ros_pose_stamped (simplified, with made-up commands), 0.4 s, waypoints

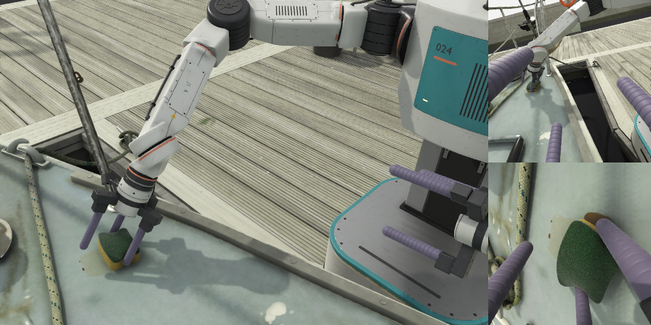R 809 -374 511, 54 -9 -84, -58 -77 -29, 90. L 513 94 762, -1 -100 -10, -100 1 1, 116. Camera 1066 307 1193, -57 -59 -57, -72 69 0
right_pose: {position: {x: 0.8093, y: -0.3741, z: 0.5107}, orientation: {x: -0.897, y: 0.338, z: -0.281, w: 0.054}}
right_gripper: {position: 0.0904}
left_pose: {position: {x: 0.5128, y: 0.0938, z: 0.7616}, orientation: {x: 0.524, y: -0.522, z: 0.470, w: 0.481}}
left_gripper: {position: 0.1160}

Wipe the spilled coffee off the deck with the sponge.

right_pose: {position: {x: 0.8217, y: -0.3989, z: 0.5070}, orientation: {x: -0.898, y: 0.338, z: -0.276, w: 0.051}}
right_gripper: {position: 0.0900}
left_pose: {position: {x: 0.5120, y: 0.0936, z: 0.7617}, orientation: {x: 0.525, y: -0.522, z: 0.469, w: 0.481}}
